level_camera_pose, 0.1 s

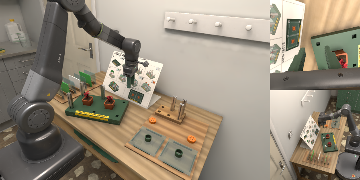R -9 430 818, -1 100 0, -35 0 -94, 42. Base. Camera 600, 2 50 87, 100 -4 0
R498608455499600500465500406042 B500500500

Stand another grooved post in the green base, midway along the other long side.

R514608451500600500460500408042
